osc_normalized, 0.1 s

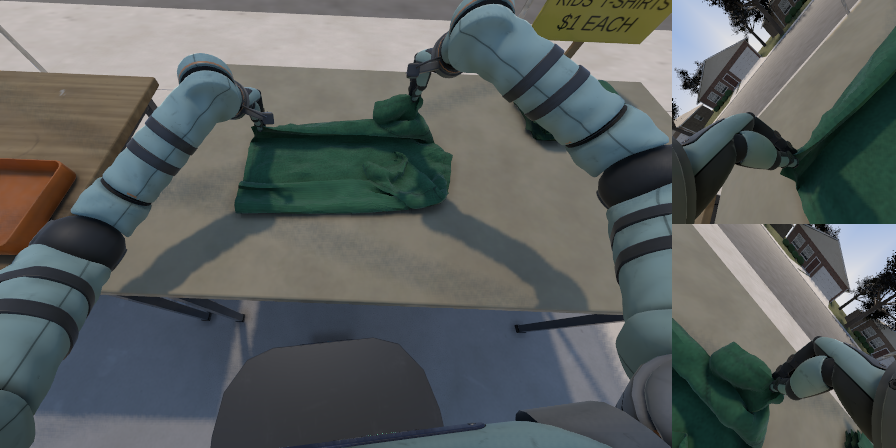R 665 -231 115, 9 0 -100, 100 -1 9, 0, tips 13 33 105, 18 42 105, 3 40 106. L 672 113 50, 13 -2 -99, -98 14 -13, 0, tips 13 -34 106, 18 -43 106, 3 -41 105. Base. Head -6 49. Camera 191 -8 452, 46 -6 -89, -9 -100 2

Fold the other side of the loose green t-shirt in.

[-0.038, 0.003, 0.016, -0.002, -0.016, 0.007, 0.99, 0.000, 0.000, 0.000, 0.000, 0.000, 0.000, 0.000, 0.000, 0.000, -0.016, 0.000, 0.008, 0.000, -0.013, 0.000, 1.00, 0.000, 0.000, 0.000, 0.000, 0.000, 0.000, 0.000, 0.000, 0.000, 0.000, 0.000, 0.000, 0.000, 0.000]
